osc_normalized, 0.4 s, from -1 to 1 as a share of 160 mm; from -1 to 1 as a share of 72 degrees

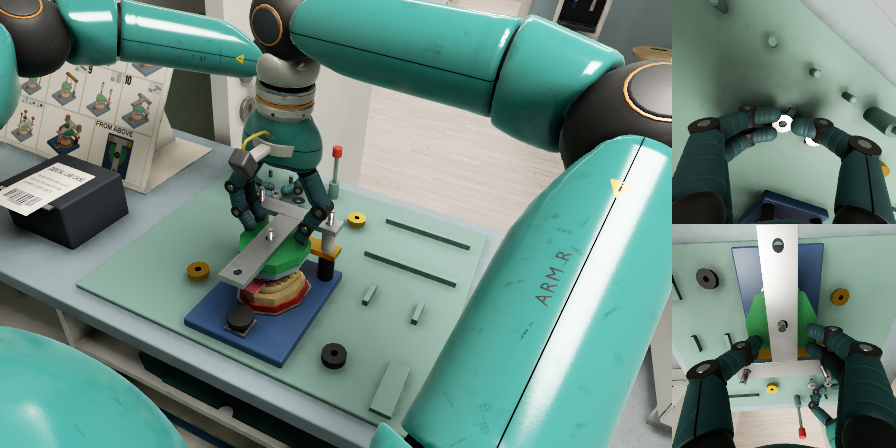R 425 4 121, 0 4 -100, 0 100 4, 47, tips 0 -33 145, 12 32 147, -12 32 147. L 617 115 14, 1 -2 -100, 48 -87 2, 11, tips 0 15 129, 12 -11 130, -12 -14 131. Base. Camera 24 -224 467, 75 29 -60, 41 -91 8

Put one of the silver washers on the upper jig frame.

[0.006, -0.011, 0.081, 0.000, -0.007, 0.014, 0.25, 0.000, 0.000, 0.000, 0.000, 0.000, 0.000, 0.000, 0.000, 0.000, 0.000, 0.000, 0.000, 0.000, 0.000, 0.000, 0.88, 0.000, 0.000, 0.000, 0.000, 0.000, 0.000, 0.000, 0.000, 0.000, 0.000, 0.000, 0.000]
